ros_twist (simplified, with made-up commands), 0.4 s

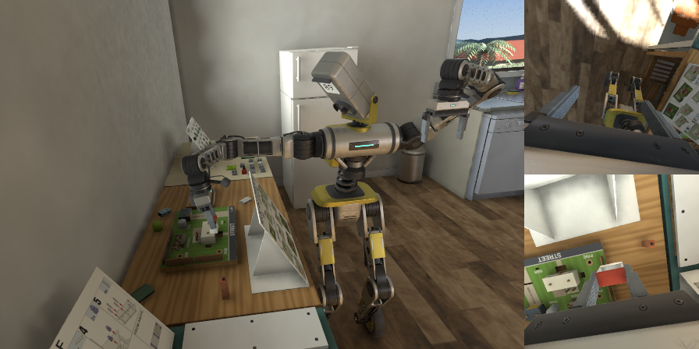R 285 -584 997, 0 17 -98, 100 -1 0, 43. L 291 182 1223, 0 0 -100, 0 -100 0, 110. Base. Camera 1210 -495 1540, -92 8 -39, 11 99 -5

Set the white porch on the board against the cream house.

right_twist: {linear: {x: 0.000, y: 0.000, z: 0.000}, angular: {x: 0.00, y: 0.00, z: 0.00}}
right_gripper: {position: 0.033}
left_twist: {linear: {x: 0.000, y: 0.000, z: 0.000}, angular: {x: 0.00, y: 0.00, z: 0.00}}
left_gripper: {position: 0.110}
cmd_vel: {linear: {x: -0.277, y: 0.000}, angular: {z: 0.000}}
